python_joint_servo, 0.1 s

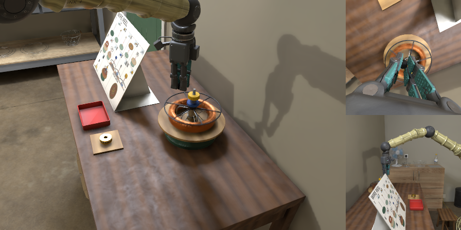R joints 125 13 17 59 -23 -69 74, 969 -287 220, 1 0 -100, 92 40 1, 14. Torso joints 583. Camera 360 -819 697, 59 54 -60, 70 -72 4
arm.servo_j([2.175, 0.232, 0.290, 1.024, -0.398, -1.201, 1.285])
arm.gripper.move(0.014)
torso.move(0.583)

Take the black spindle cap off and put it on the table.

arm.servo_j([2.214, 0.226, 0.264, 1.129, -0.385, -1.135, 1.463])
arm.gripper.move(0.007)
